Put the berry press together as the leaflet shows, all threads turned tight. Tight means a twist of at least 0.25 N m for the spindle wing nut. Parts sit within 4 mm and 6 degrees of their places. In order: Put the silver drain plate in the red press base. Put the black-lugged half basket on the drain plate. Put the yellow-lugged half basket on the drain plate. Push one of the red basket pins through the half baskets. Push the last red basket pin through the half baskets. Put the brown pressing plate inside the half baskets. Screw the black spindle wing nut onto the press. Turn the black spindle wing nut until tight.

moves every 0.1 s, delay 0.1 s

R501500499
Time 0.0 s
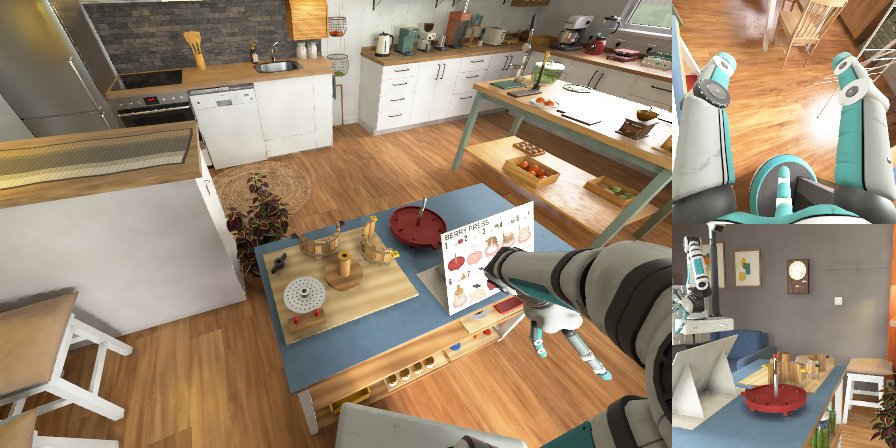C543 R627636318578561486452543423158t500410647i585472647m553573647r447573647l415472647e552530256

B502497503
B506490512
R501500500 B511480525
B517470537
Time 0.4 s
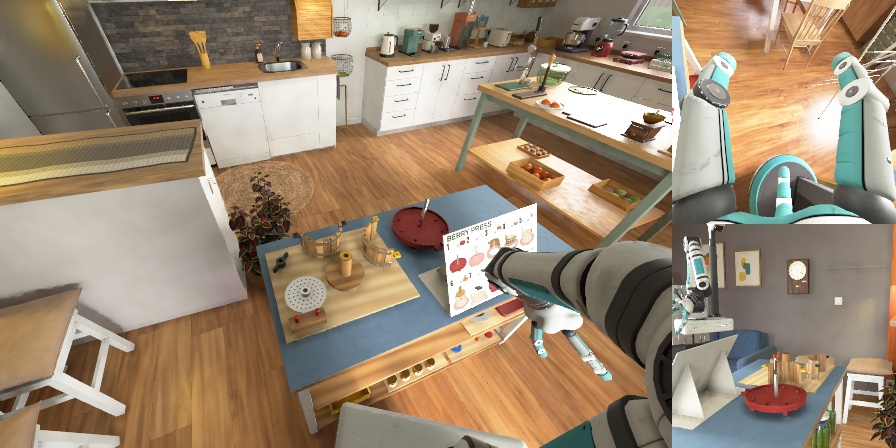C543 R628636318578561486452543423158t500410647i585472647m553573647r447573647l415472647e552530256

B523462547
B528455556
B531450563
B533446568
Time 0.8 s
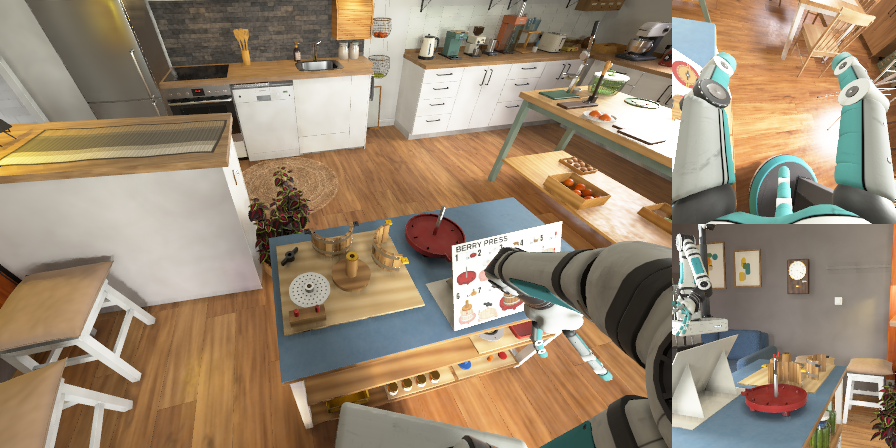C543 R628636318578561486452543423158t500410647i585472647m553573647r447573647l415472647e549530256

B535444571
B536444571
B534447568
B531450564
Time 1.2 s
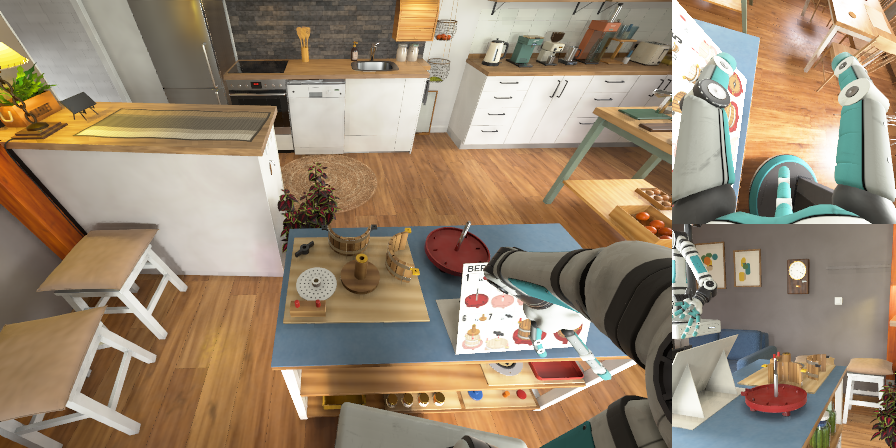C543 R627636318578561486452543423158t500410647i585472647m553573647r447573647l415472647e548530255

B528455558
B524461549
B518469538
B512479527
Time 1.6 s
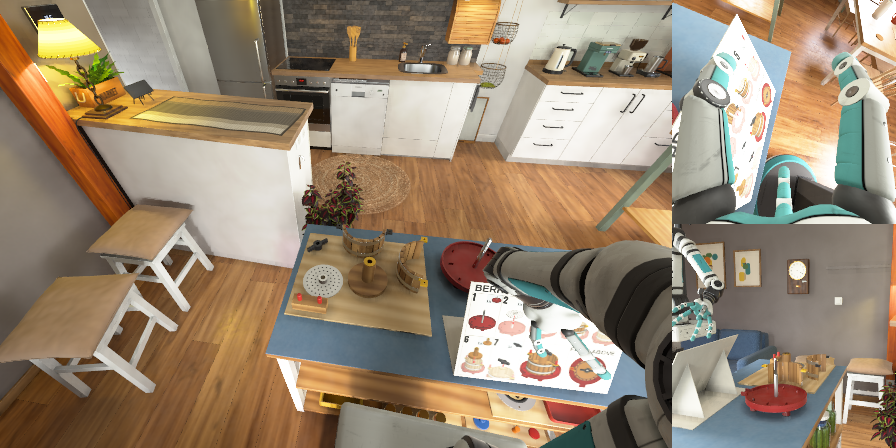C543 R627637318578561486452543423158t500410647i585472647m553573647r447573647l415472647e549530256

B506489515
hold
hold
hold
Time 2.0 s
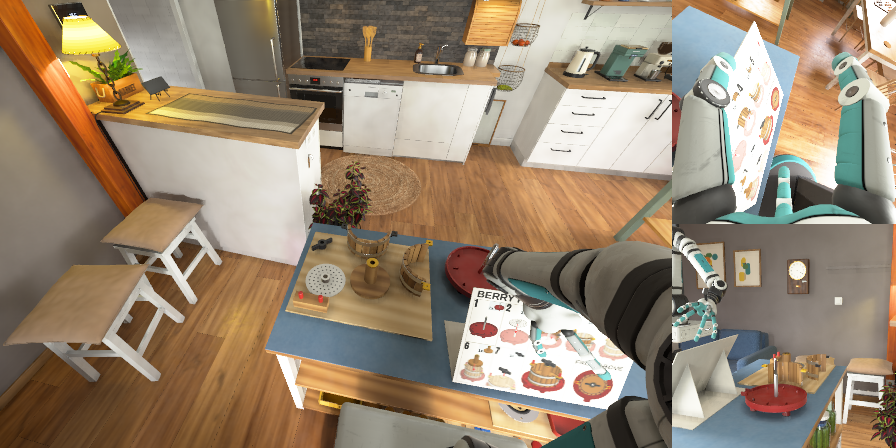C543 R627636318578561486452543423158t500410647i585472647m553573647r447573647l415472647e551530256

hold
hold
R491499502502500501500t500503500i497501500m498497500r502497500l503501500
R479499506504501503500t500507500i493502500m496494500r504494500l507502500
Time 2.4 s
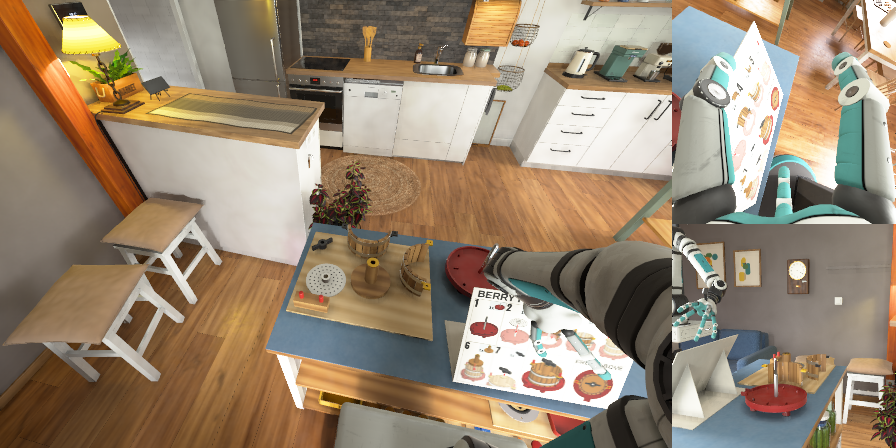C543 R627636318578561486452543423158t500410647i585472647m553573647r447573647l415472647e551530256

R466499510510503507500t500510500i491503500m495492500r505492500l509503500
R457499514516506512500t500510500i491503500m494492500r506492500l509503500
R452501516520508516500t500509500i491503500m494492500r506492500l509503500
R451503519522510519500t500506500i490503500m494492500r506492500l510503500
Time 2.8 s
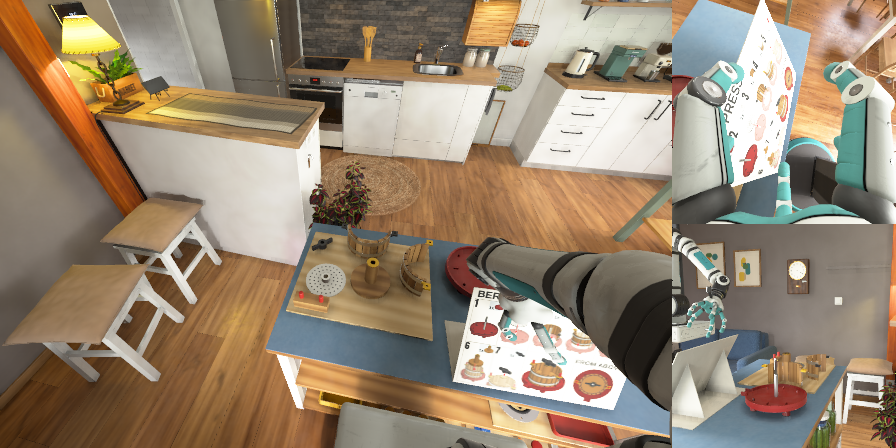C543 R611636324569572493442549435139t500422647i574476647m546563647r454563647l426476647e549530250

R451505520524513521500t500505500i490503500m494491500r506491500l510503500
R451507521524515523500t500505500i490503500m494491500r506491500l510503500
R452510522523517526500t500507500i490504500m493491500r507491500l510504500
R453511523522519527500t500507500i490504500m493491500r507491500l510504500
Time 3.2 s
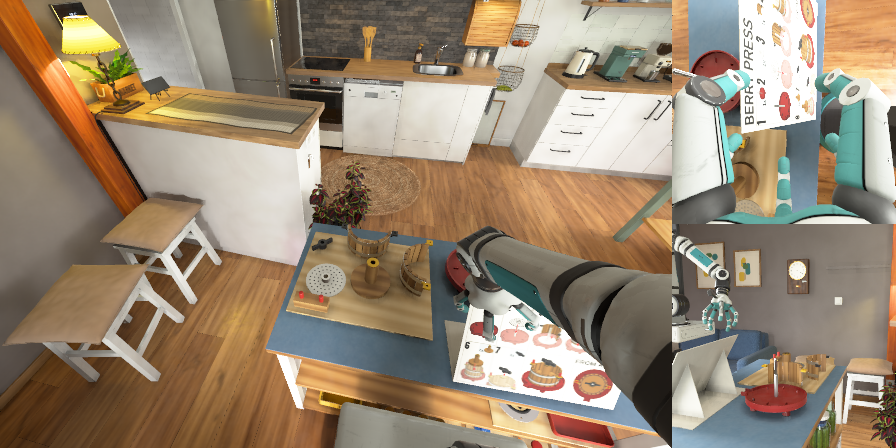C543 R588640333544589511417545466117t500430647i562479647m538552647r462552647l438480647e548531241

R455513524520521528500t500508500i489504500m493491500r507491500l511504500
R455515525517522529500t500508500i489503500m493491500r507491500l511503500
R456517526514523530500t500509500i489503500m493491500r507491500l511503500
R457518526511524530500t500509500i489503500m493491500r507491500l511503500
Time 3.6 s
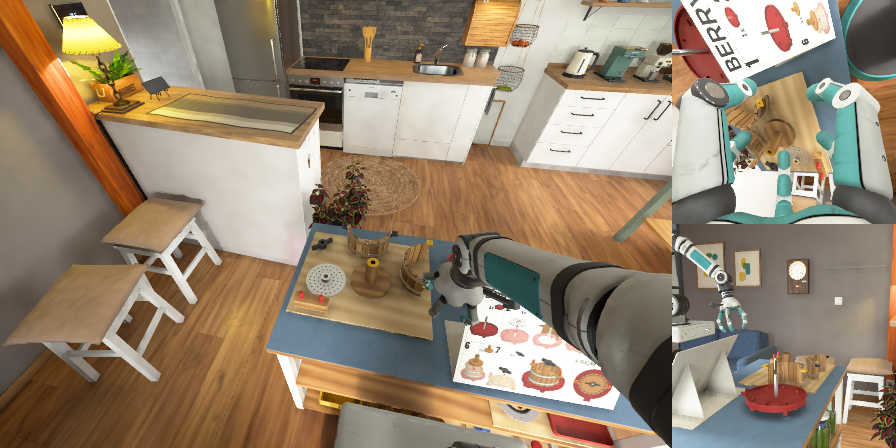C543 R567646344512595527401511504092t500440647i549484647m530542647r470542647l451484647e549530242

R460519526508524528500t500509500i495502500m497495500r503495500l505502500
R462519526505523527500t500509500i495502500m497496500r503496500l505502500
R462520526501523526500t500510500i496501500l504501500
R462522527498523525500t500506500
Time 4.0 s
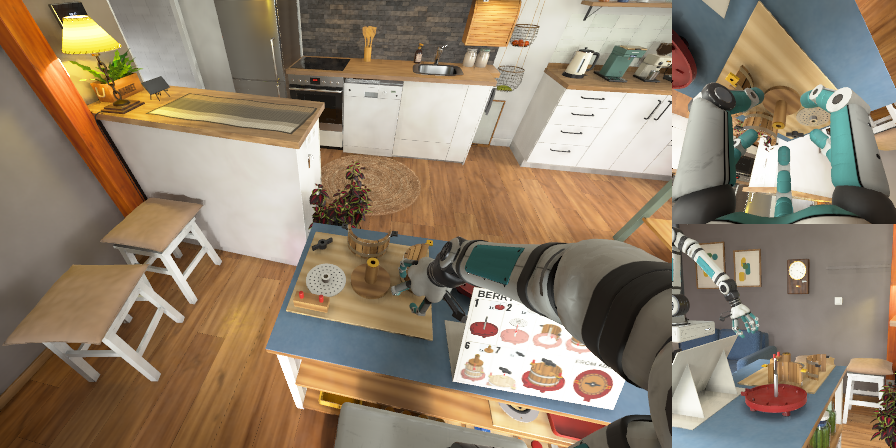C543 R549654355485592537412471538073t500452647i541487647m525535647r475535647l459487647e550530254

R462524528495523524500t500506500
R462525529493523523500t500503500i500500499l500500499
R462525530490523521500
R463526530488522519500
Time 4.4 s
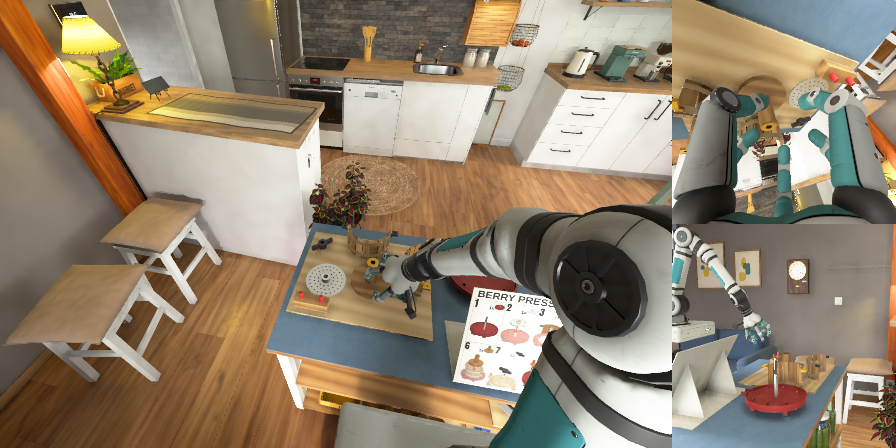C543 R531665368468587537444451567067t500458647i539487647m524534647r476534647l461487647e551533275

R464528530487521517500
R465529531486520515500
R466530531485518512500
R467530531485517510500
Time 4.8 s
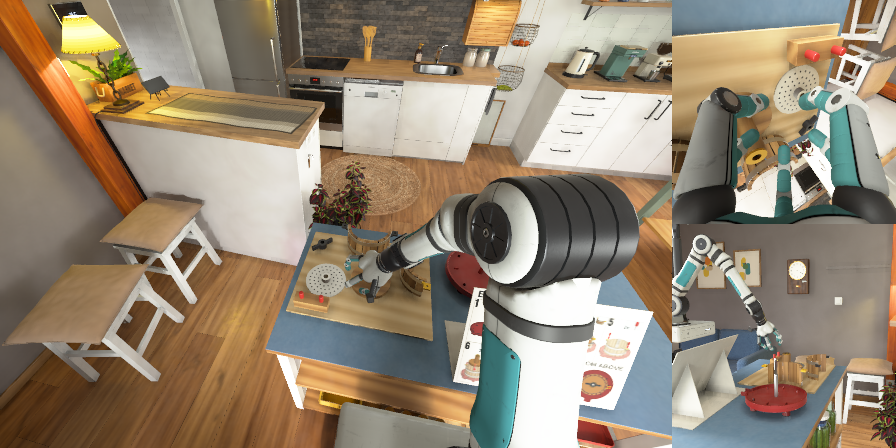C543 R515677381458586530479459589067t500459647i539487646m524534647r476534647l461487646e547542297

R469530531486515508500
R471529530487513506500
R477526527490510504500
R483522522493508502500
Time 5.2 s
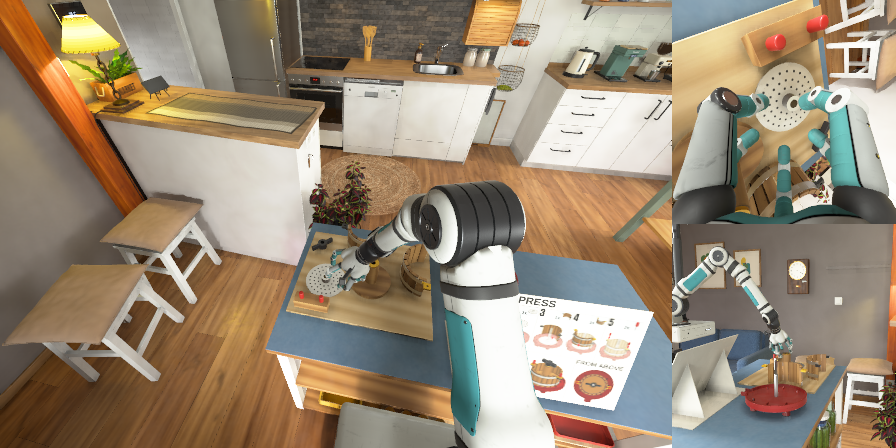C543 R501691394455587520502478598067t500459647i539487646m524534647r476534647l461487646e541556314

R489516516495505501500
R494510511497503501500
R498505506
hold
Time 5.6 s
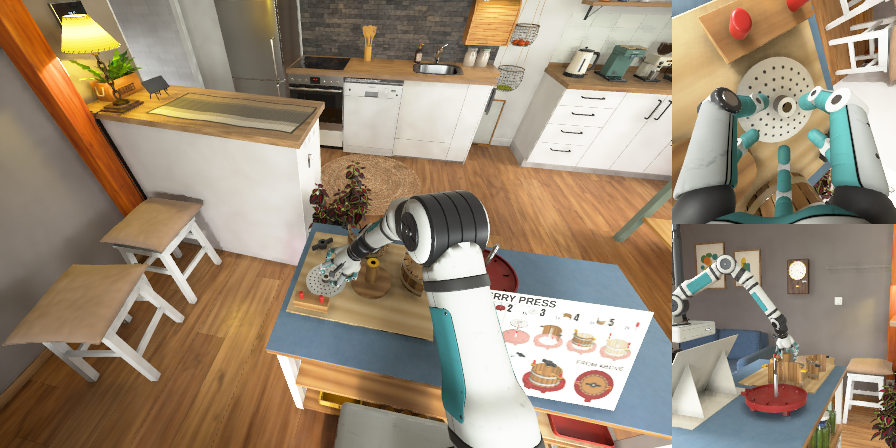C543 R497697400455588517509485599067t500459647i539487646m524534647r476534647l461487646e538566322

hold
hold
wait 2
R501498498
hold
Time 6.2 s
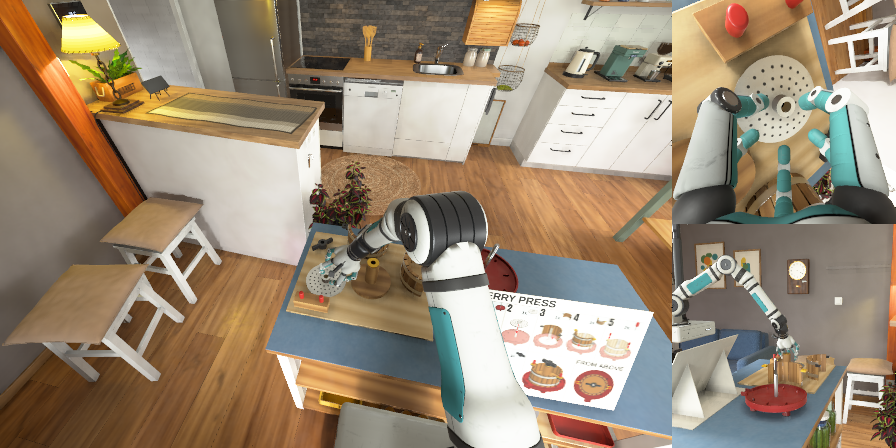C543 R497697401455588518509485598067t500459647i539487646m524534647r476534647l461487646e537566322

hold
hold
R498505500t500504500i499501501m498497500r502497500l501501501
R494512500t500507500i495502501m496494500r504494500l505502501
R491518501t500510499i492503500m494492499r506492499l508503500
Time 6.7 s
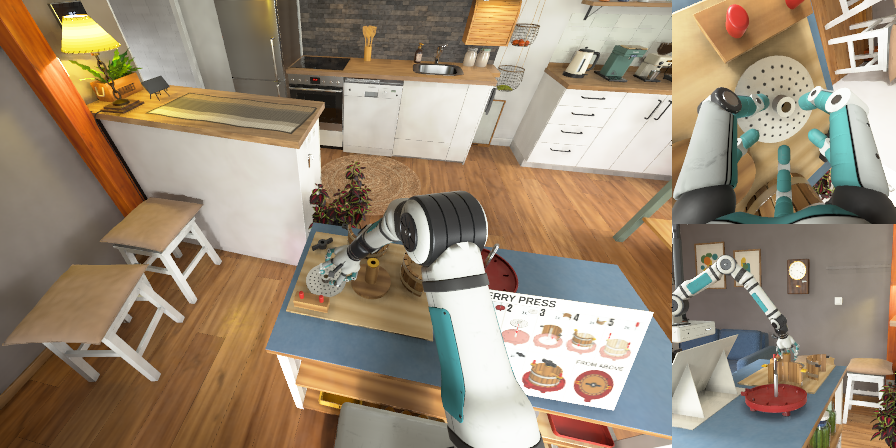C543 R496698401455587518509485598065t500459647i539487646m524533647r476533647l461487646e537567323

R490519502t500510500i490503500m494491500r506491500l510503500
R491516502t500511500i489503500m493491500r507491500l511503500
R494512501t500511500i489504500m493490500r507491500l511504500
R497506500t500511500i489504500m493490500r507490500l511504500
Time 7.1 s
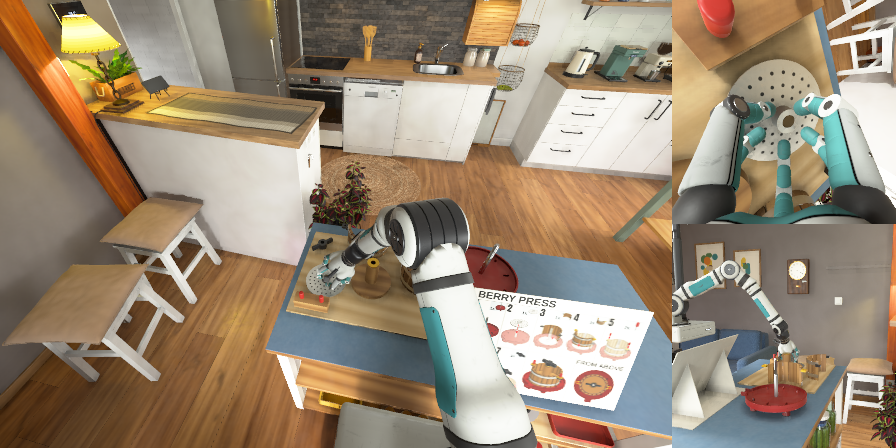C543 R492706401455588517508485598041t500472647i529490647m517524647r483524647l471490647e534573326

Rt500506499i489504499m496495499r503495499l509503500
Rt500500499i494502499m500500499r502497499l504501500
R500501499499500500500t500505498i496501498m496495497r504495497l503501498
Rt500510496i490502495m492490495r508489494l510503495
